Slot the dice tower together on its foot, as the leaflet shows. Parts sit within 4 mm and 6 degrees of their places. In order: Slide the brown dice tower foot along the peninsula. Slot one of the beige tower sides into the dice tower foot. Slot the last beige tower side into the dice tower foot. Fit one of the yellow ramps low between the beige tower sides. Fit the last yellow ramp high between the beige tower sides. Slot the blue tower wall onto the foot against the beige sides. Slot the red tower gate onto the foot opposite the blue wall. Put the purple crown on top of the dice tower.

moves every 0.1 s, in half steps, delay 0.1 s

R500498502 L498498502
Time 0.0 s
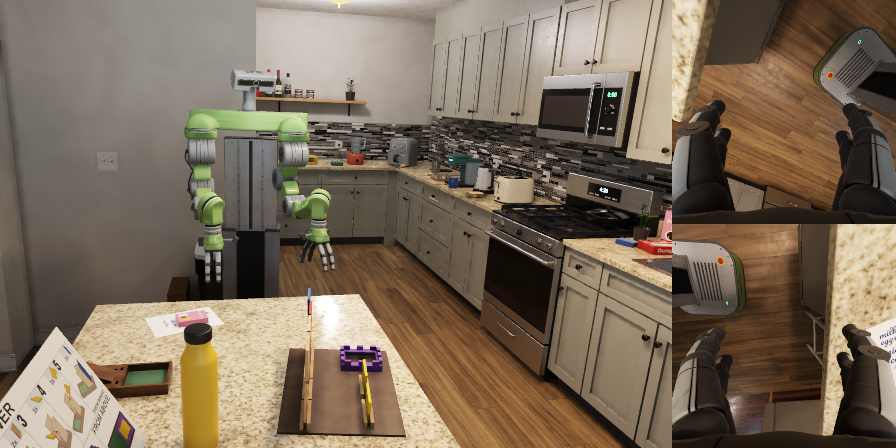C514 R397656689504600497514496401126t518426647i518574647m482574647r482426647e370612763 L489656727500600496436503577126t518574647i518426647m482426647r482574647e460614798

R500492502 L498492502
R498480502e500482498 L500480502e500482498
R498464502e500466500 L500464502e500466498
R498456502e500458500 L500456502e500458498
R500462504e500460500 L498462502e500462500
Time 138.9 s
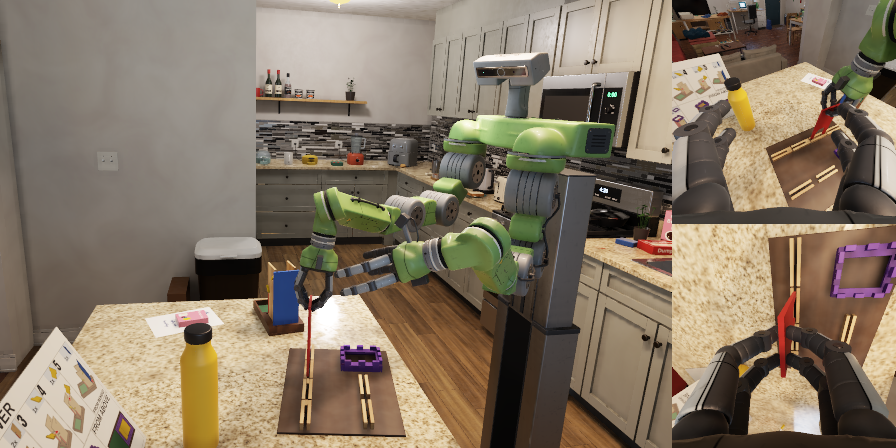C514 R490622546484599493599516500001t519491646i518508646m482508646r482491646e554575605 L516581489417538540544500590120t519568647i518432647m482432647r482568647e605589524

R502472504
R502474502
R504482502
hold
hold
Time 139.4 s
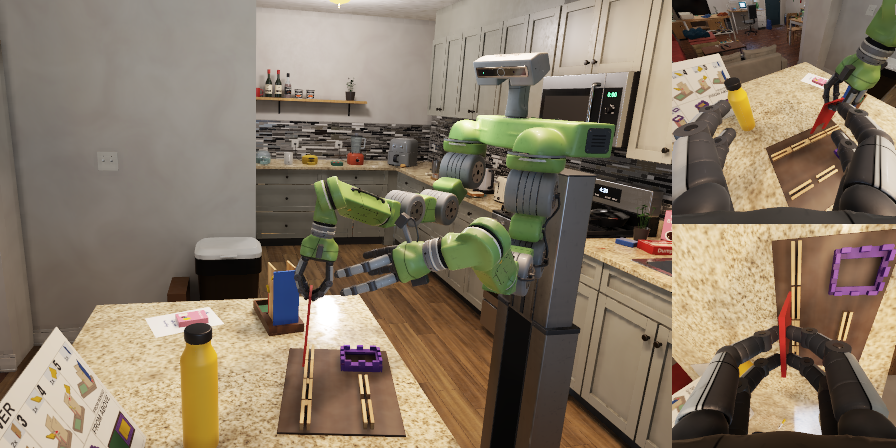C514 R490615546484599493599516500001t519491646i518508646m482508646r482491646e554571604 L516581489417538540544500590120t519568647i518432647m482432647r482568647e605589524

hold
R502498506t500519490i500473485m500474485r500525486
Rt500529481i500460471m500461471r500539472
R502498506502500500500t500533477i500455464m500456464r500544465
Ri500455463m500456464
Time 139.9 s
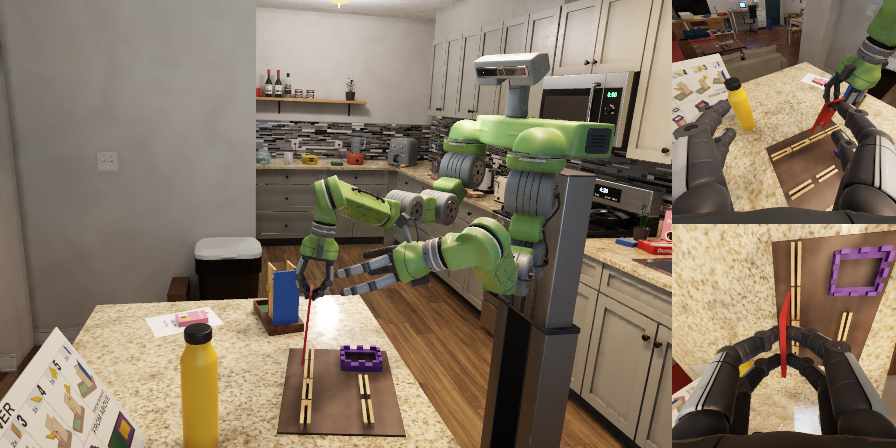C514 R490615546484599493599516500000t519492646i518508646m482508646r482492646e554571604 L516581489417538540544500590120t519568647i518432647m482432647r482568647e605589524

hold
Rr500542466
hold
hold
R509490524500506500500
R519480548500514496500
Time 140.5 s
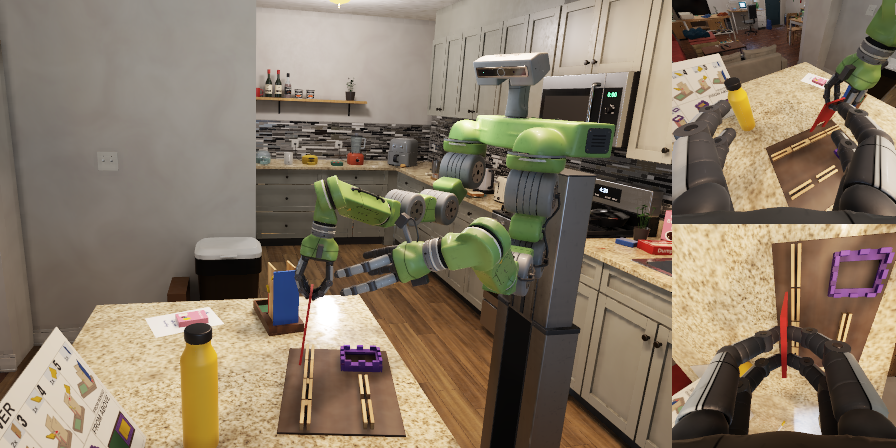C514 R491615547485599494599515500000t519493645i518508646m482508646r482493645e554571604 L516581489417538540544500590120t519568647i518432647m482432647r482568647e605589524

R528472575500524494500
R532466593502530492500
R533468605502534492500
R533472609502534492500
R531486613502532496500
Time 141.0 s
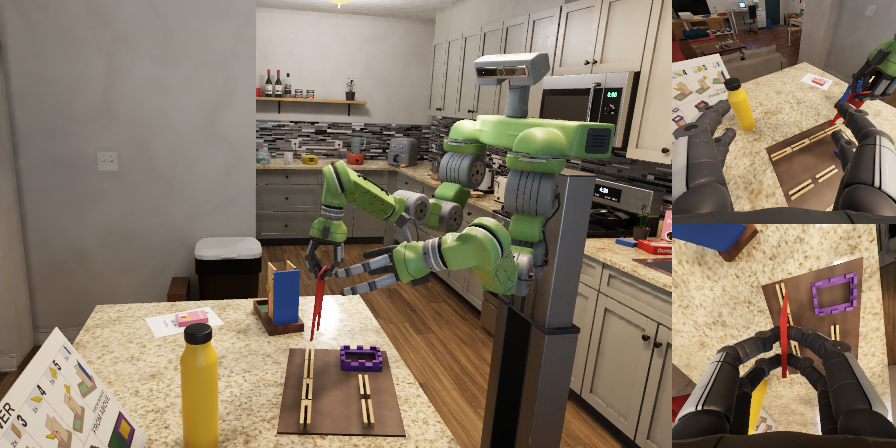C514 R498608568488599497597511476000t519493645i518508646m482508646r482493645e559573615 L516581489417538540544500590120t519568647i518432647m482432647r482568647e605589524

R525496615502530502500
R521512615502528508500
R519522613502526512500
R513530614502524512500
R503532614500524512500
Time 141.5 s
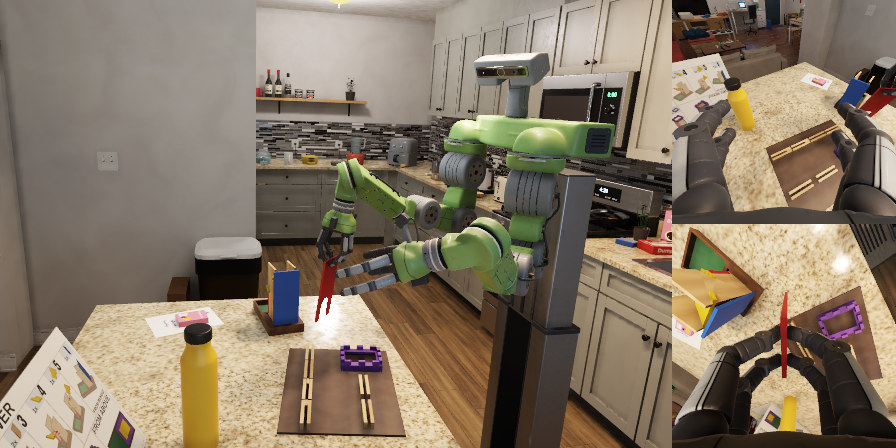C514 R503611599480598501586518452000t519493645i518508646m482508646r482493645e574583636 L516581489417538540544500590120t519568647i518432647m482432647r482568647e604589524

R493530614500524510500 L502498502
R483524612498526506500
R471514609496526498500
R463508609494528494500
R453500605494528490500
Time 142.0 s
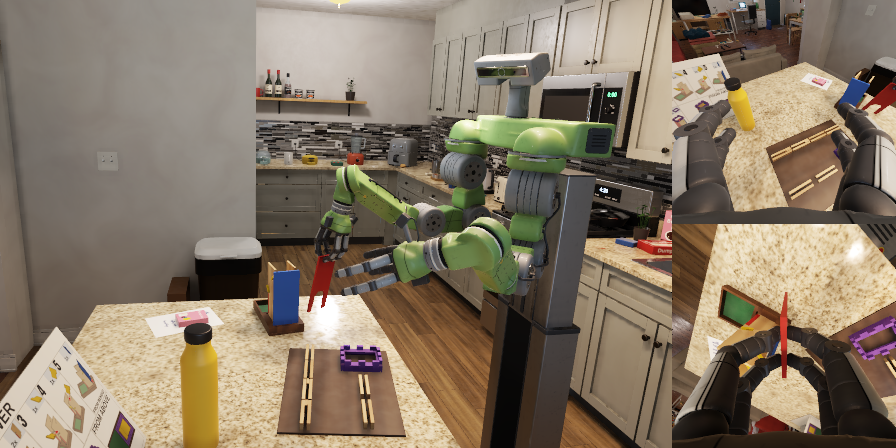C514 R498616625478597503573519435000t519493645i518508646m482508646r482493645e578589646 L516581489417538540544500590120t519568647i518432647m482432647r482568647e604589524

R447496601494528486500
R434492590492530486500
R420494572492532488500
R405496536494532492500
R398496499496528494500
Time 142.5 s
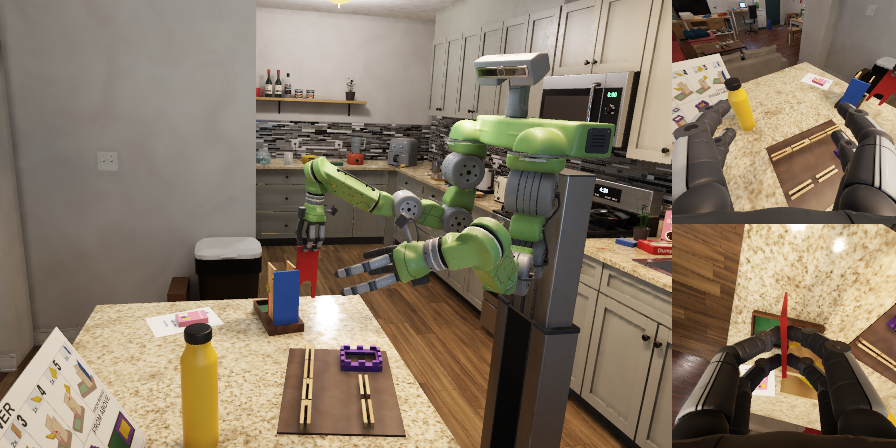C514 R481616647490600500554505416000t519493645i518508646m482508646r482493645e562580653 L516581489417538540543500590120t519568647i518432647m482432647r482568647e604589524

R399498473498524498500
R411498460498520500500
R441506453498514502500
R473510451500508502500
R499516456
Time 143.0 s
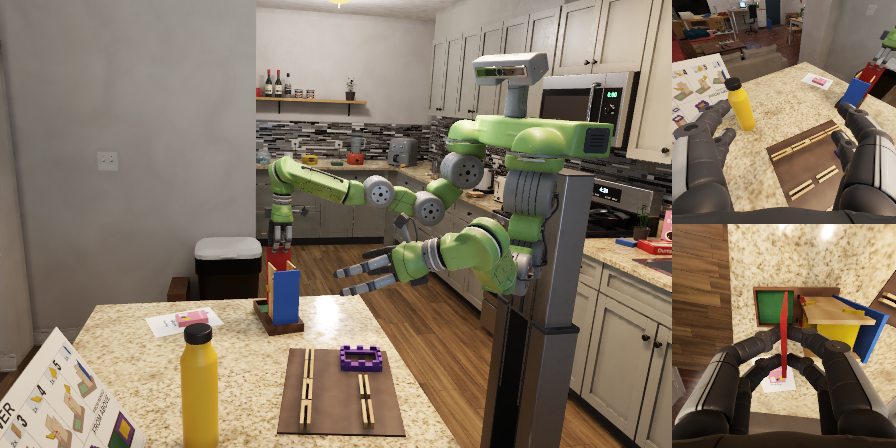C514 R459617639495600499538501408000t519493645i518508646m482508646r482493645e539568650 L516581489417538540543500590120t519568647i518432647m482432647r482568647e605589524

R511514464
R513510478
R506502492498500502500
R502500500
hold
